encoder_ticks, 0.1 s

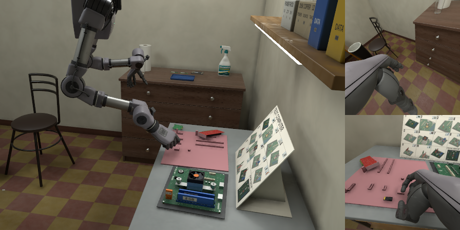R joints -25 12 100 19 -32 35, 351 -295 35, 18 47 -86, 89 -46 -6, 11, tips 15 28 109, 22 64 110, 5 43 75, -11 41 66, -27 37 59. L joints -29 -2 123 -27 -100 139, 219 359 139, 39 3 -92, 69 -67 27, 96, tips 15 12 123, 26 -105 124, 5 -106 125, -16 -106 122, -40 -102 103. Torso joints 618. Base. Camera 193 -1576 713, 12 92 -38, 99 -11 4
1767,2181,3182,2267,1684,2447,11,15,28,109,22,64,110,5,43,75,-11,41,66,-27,37,59,1718,2027,3449,1739,916,3635,96,15,12,123,26,-105,124,5,-106,125,-16,-106,122,-40,-102,103,618,0,0,2048

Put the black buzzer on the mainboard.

1779,2165,3169,2264,1684,2432,10,15,29,109,22,64,110,5,43,74,-11,41,66,-27,38,59,1718,2029,3449,1741,915,3635,96,15,12,123,26,-105,124,5,-106,125,-16,-106,122,-40,-102,103,618,0,0,2048
